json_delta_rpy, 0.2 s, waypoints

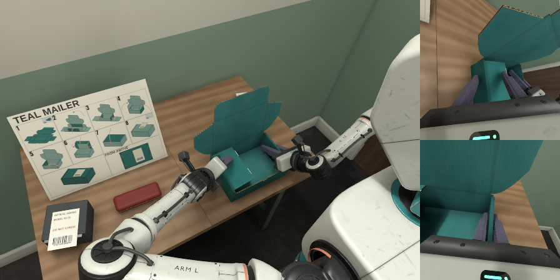R 518 -96 32, 82 4 -57, 3 -100 -2, 15. L 486 124 87, 45 -63 -64, 2 -71 71, 69. Base. Camera 44 429 890, 54 -31 -78, -45 -89 4

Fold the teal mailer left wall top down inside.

{"right": {"position": {"x": 1.3, "y": -5.6, "z": -21.6}, "rotation": {"roll": -0.7, "pitch": -2.7, "yaw": -0.4}}, "left": {"position": {"x": 1.3, "y": -1.0, "z": -1.1}, "rotation": {"roll": -0.1, "pitch": 0.1, "yaw": 0.0}}, "base": {"forward": 0.1, "left": 0.1, "turn_left": 0.0}}
